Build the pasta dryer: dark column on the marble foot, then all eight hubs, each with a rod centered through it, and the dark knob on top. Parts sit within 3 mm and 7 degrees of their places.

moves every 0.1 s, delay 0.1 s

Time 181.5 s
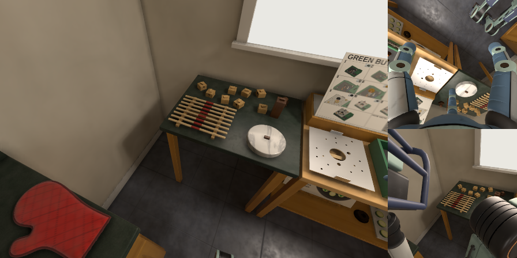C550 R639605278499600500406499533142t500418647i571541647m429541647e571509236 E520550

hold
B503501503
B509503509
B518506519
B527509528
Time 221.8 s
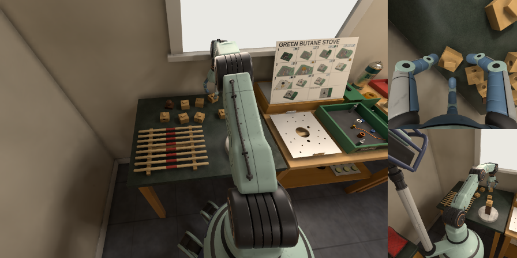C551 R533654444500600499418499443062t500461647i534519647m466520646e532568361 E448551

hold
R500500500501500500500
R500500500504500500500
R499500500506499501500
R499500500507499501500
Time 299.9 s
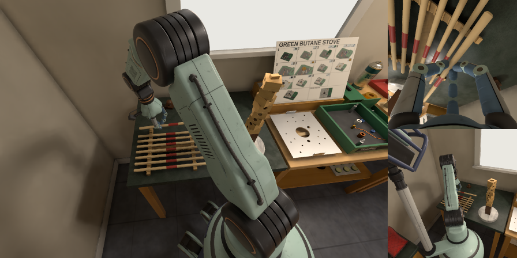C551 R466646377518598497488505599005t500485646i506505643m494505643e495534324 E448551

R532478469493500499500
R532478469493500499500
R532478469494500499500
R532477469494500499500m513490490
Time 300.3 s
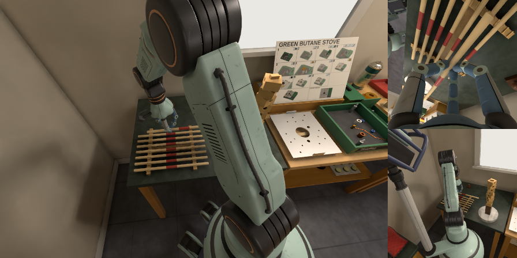C551 R480637363518598489488514598005t500485646i505506643m494506643e504522315 E448551

R532478470493500499500
R528481474493500498500
R523484478495500498500
R516489484496500499500
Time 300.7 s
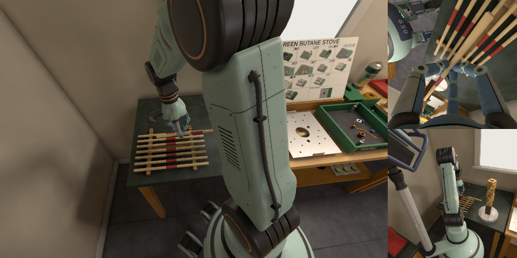C551 R493628351519596481488522597005t500485646i505506643m494506643e513514305 E448551

R510493490
R505497496
hold
R500500500
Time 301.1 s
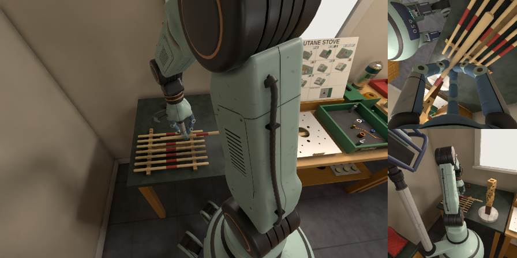C551 R497625347520596478488524596005t500485646i505506643m494506643e516512300 E448551

hold
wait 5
R503501505
R506503511499500501500
R508504513499500502500
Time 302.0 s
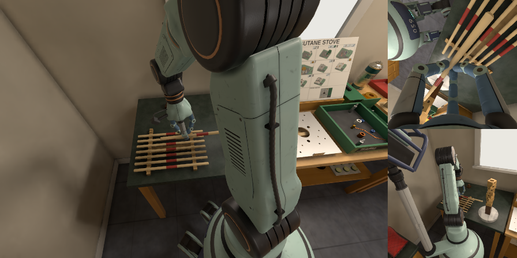C551 R497625348520596478488524596005t500485646i505506643m494506643e516512301 E448551

R510503512
R511501508
R510501503
R509500501
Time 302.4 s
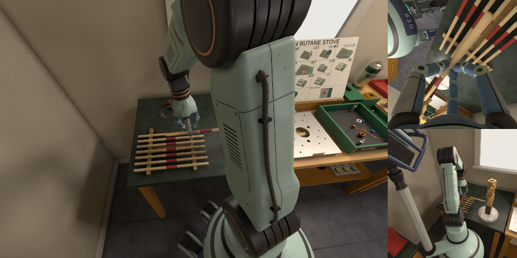C551 R502627353518596477488525596005t500485646i505506643m494506643e517513304 E448551

R507500501
R507500501
R507500501
hold
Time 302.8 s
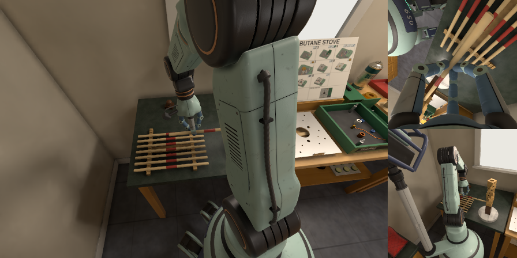C551 R505627353518596477488525596005t500485646i505506643m494506643e517513304 E448551

R502500500
hold
hold
hold
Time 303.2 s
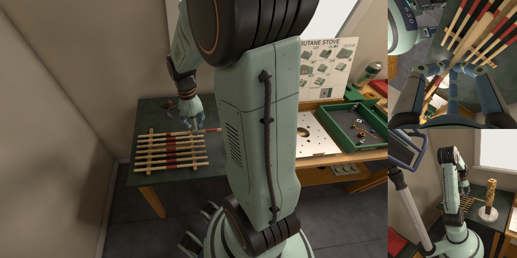C551 R506627353518596477488525596005t500485646i505506643m494506643e518513304 E448551

R506500501
R514500502
R520500502
R523500503
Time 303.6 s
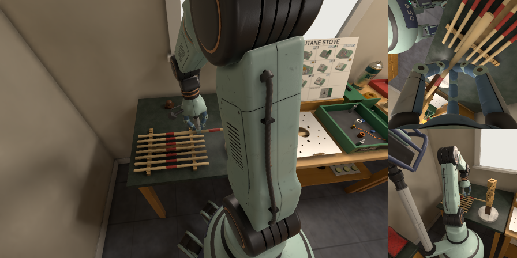C551 R510627354518596477488525596005t500485646i505506643m494506643e518512304 E448551

R525500503
R525500503
R525500503
R525500503
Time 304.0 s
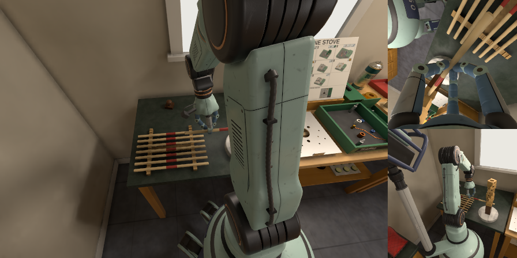C551 R521627355518596477488525596005t500485646i505506643m494506643e521512304 E448551

R526500503
R526501504
R525501504
R523500503
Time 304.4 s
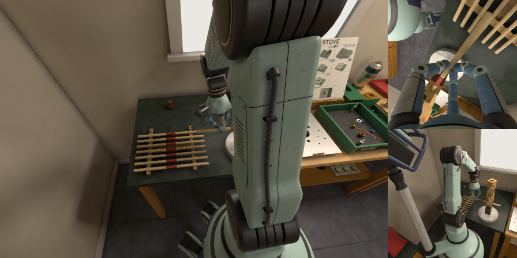C551 R533627357517596477488525596005t500485646i505506643m494506643e524512305 E448551

R520500502
R515500501
R508500501
hold
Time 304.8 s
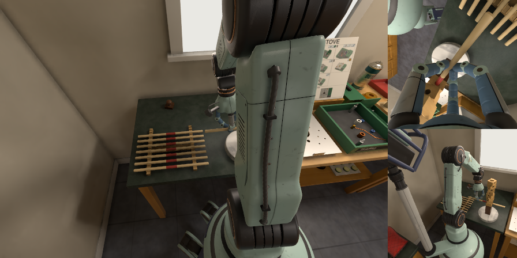C551 R540627358517596477488525596005t500485646i505506643m494506643e526512306 E448551

hold
hold
hold
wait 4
R504500500
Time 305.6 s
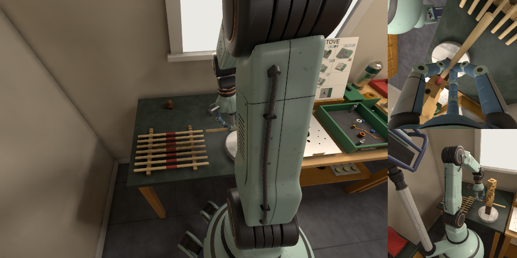C551 R540627358518596477488525596005t500485646i505506642m494506643e526512306 E448551

R509500500
R511500501
R511500501
R510500501
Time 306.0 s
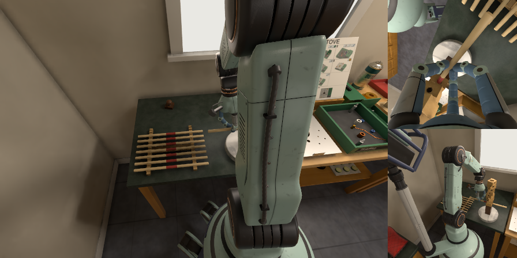C551 R543627358518596477488525596005t500485646i505506643m494506643e526512306 E448551

R510500501
R509499502
R508500501
hold
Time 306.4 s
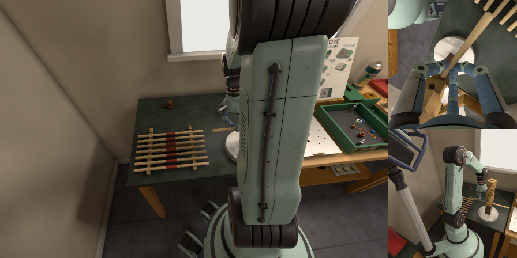C551 R547627359518596477488525596005t500485646i505506642m494506643e528512307 E448551

R501500500
hold
hold
hold
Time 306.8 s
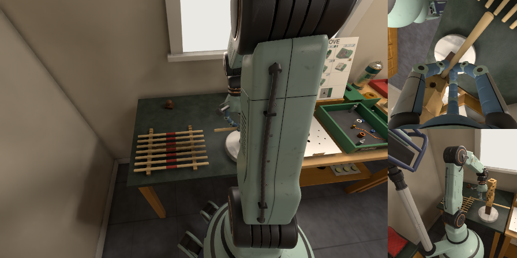C551 R548627359518596477488525596005t500485646i505506642m494506643e528512307 E448551

R500500500500500501500t500513494i491492493m510492493
Rt500504498i497497498m503497498
Rt500499500i501501500m499501500
Rt500497500i503502500m497502500
Rt500497500m497502500
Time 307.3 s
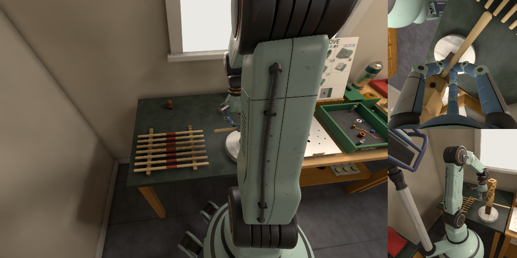C551 R548627359517596477488525596007t500484646i506507643m493506643e528512307 E448551

Ri502501500
hold
Rt500500499
Rt500499500i505501502m495501502
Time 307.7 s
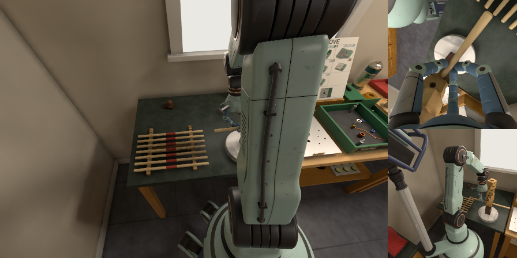C551 R548627359517596477488525596013t500481646i509509643m491508643e528512307 E448551

Ri507501503m494502503
Ri507501503m494502503
Ri505501502m496501502
Rm497500501
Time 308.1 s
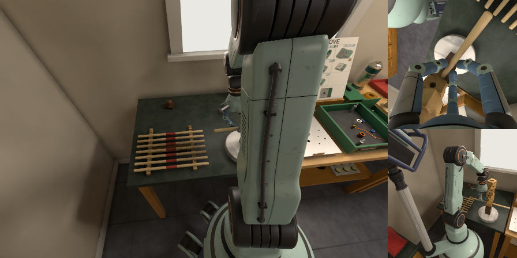C551 R548627359517596477488525596020t500480646i514509645m486510646e528512307 E448551

R500499500m498500500
R497493501
R493487503i501500500
R485481504
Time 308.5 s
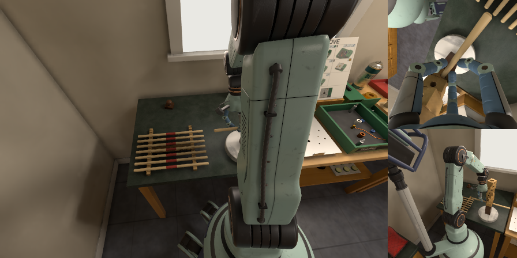C551 R548626359517596477488525596023t500480646i517510646m483510646e528511306 E448551

R477478504501500500500
R468483505t500499500
R461492508502500500500
R454502509503500500500
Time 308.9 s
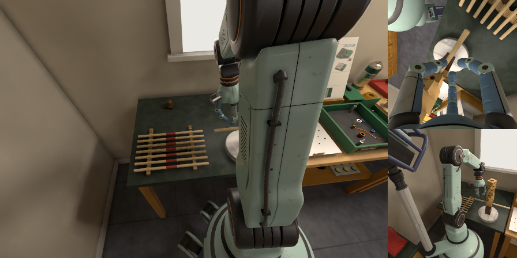C551 R538618361517596478488524596024t500480646i517510646m483510646e526510302 E448551

R449510510503500501500
R451518509504500501500
R454524509504501501500
R453528509504501501500
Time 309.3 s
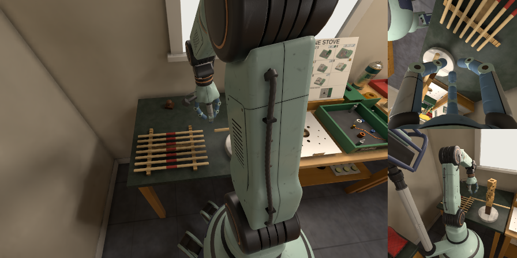C551 R517621365518597483487519597025t500479646i518510646m483510646e521512305 E448551

R454528510505500501500
R454528509505500501500
R455528509505501501500
R455528509505501501500
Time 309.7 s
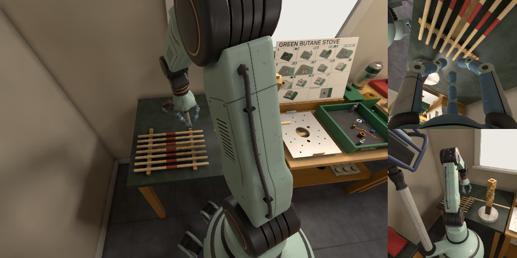C551 R497633369518598489488513598025t500479646i518510646m483510646e512518313 E448551

R454529509504500501500
R454528509504500501500
R455528509505500501500
R460525508505500501500
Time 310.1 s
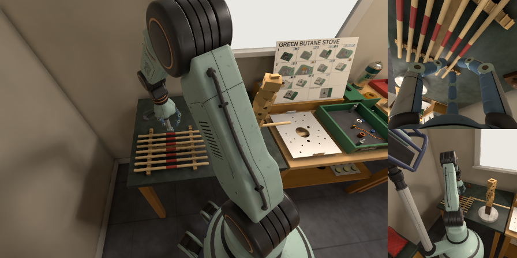C551 R477645373519598495489507599025t500479646i518510646m483510646e501527321 E448551

R466522507504500501500
R476516505
R485510503502500501500
R493504502
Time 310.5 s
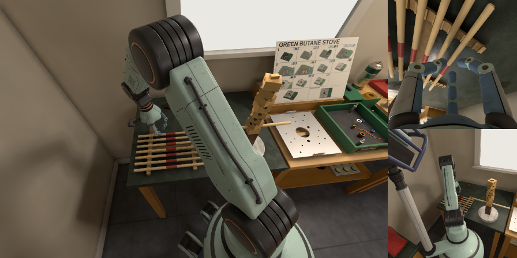C551 R462655376518598500489502599025t500479646i518510646m483510646e492536325 E448551

hold
hold
R500500500
hold
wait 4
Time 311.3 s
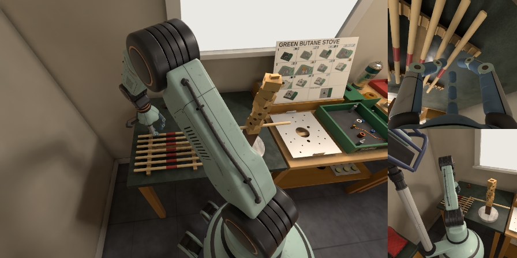C551 R460656376518598501489500599025t500479646i518510646m483510646e491537325 E448551

R500505500
R500510500
R500512500
R500513500t500504500i497499500m503498500
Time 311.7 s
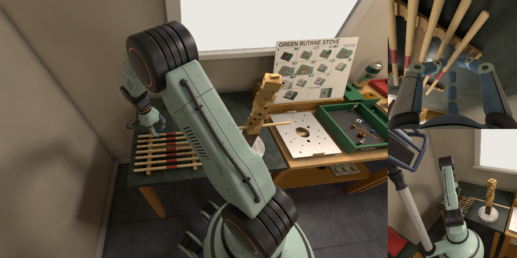C551 R460659376518598501489501599025t500479646i518510646m483510646e490539326 E448551

R500511500t500504499i495497498m506497498
R500507500t500503500i497499500m502499500
R500503500t500505498i493496497m507496497
R500501500t500511495i487492493m513492493
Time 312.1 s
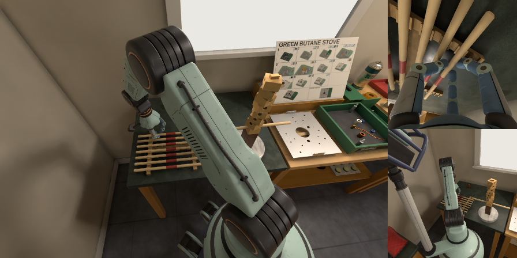C551 R460662376518598501489501599017t500482646i514509646m486508646e489541327 E448551

Rt500513493i484490490m516490490
Rt500514493i488491492
Rt500516493i493491495m508492495
Rt500516492i493490495m511491492
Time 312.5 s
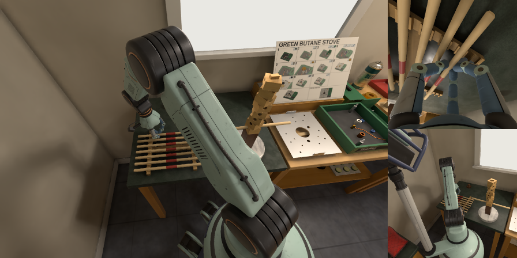C551 R460663376518598501489501599006t500484645i506506642m494506642e489541327 E448551

hold
Rt500516491i492489493m513490490
Rt500517491i492488493
R500500500
R500494500
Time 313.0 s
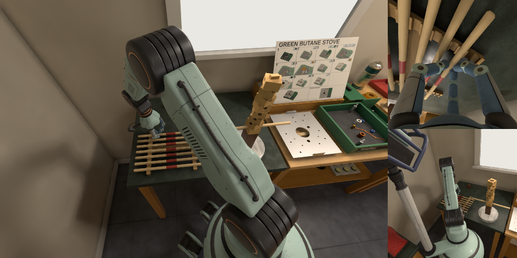C551 R460662376518598501489501599005t500485645i506506642m494506643e489541327 E448551

R500487500i493487493
R501476499
R503469497499499500500t500515492i487490491
R509467490497496500500
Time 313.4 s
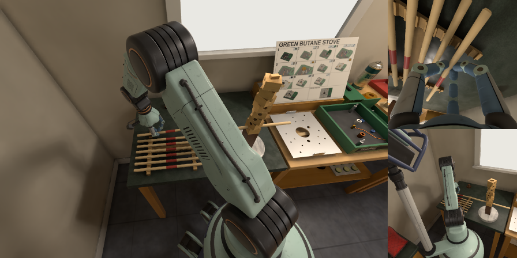C551 R460657376517598502489500599005t500485645i507506643m495506642e491537325 E448551

R516467482496493499500
R522464475494491498500
R525463472493490498500
R527463470493489498500
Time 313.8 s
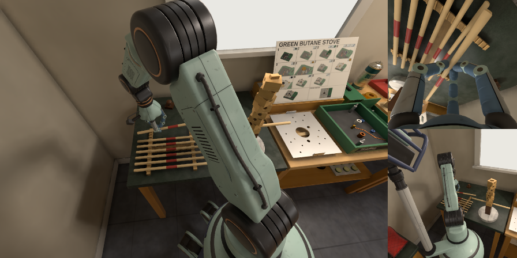C551 R468640367518598497478507597005t500485645i506506642m495506642e501524314 E448551

R527465469493489498500
R528468467494490497500
R531471465494491497500
R532477463495492497500
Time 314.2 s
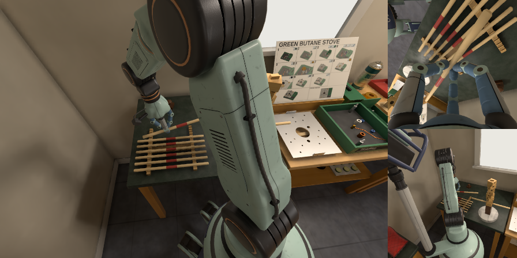C551 R479626355521597492464515592005t500485645i506506643m495506643e509515304 E448551

R533482462495493497500
R535487460496494498500
R535492460497496498500
R532497463498497498500
